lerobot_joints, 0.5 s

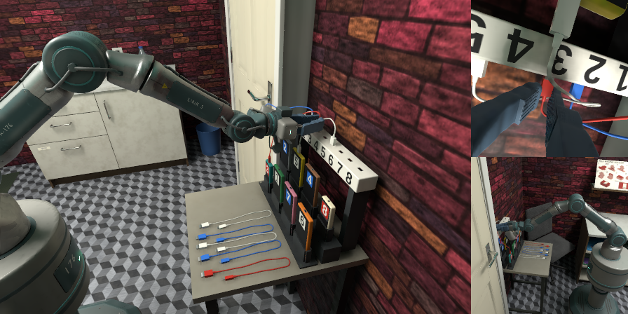R joints -2 50 78 -11 -30 9, 931 57 1026, 98 13 -15, -13 99 2, 13. Torso joints 104. Base. Camera 559 -602 1360, 15 84 -52, 97 -22 -6
{"j1.pos": -2.2, "j2.pos": 49.6, "j3.pos": 78.1, "j4.pos": -10.7, "j5.pos": -29.9, "j6.pos": 9.5, "grip.pos": 14, "t1.pos": 104.3, "forward.pos": 0.0, "left.pos": 0.0, "turn_left.pos": 0.0}

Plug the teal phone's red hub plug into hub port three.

{"j1.pos": -2.2, "j2.pos": 51.4, "j3.pos": 77.8, "j4.pos": -10.5, "j5.pos": -30.5, "j6.pos": 9.2, "grip.pos": 0, "t1.pos": 103.9, "forward.pos": 0.0, "left.pos": 0.1, "turn_left.pos": 0.0}
